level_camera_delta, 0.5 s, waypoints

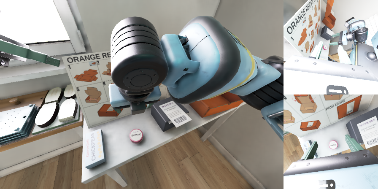R -26 238 210, -10 92 39, 97 0 23, 90. L -243 94 244, 90 42 11, 33 -50 -80, 50. Base. Head 0 41. Camera 388, 0 66 75, 100 0 0

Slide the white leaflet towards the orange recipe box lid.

R357556422501480500500 L442657523500497500500 B500500500 E499500
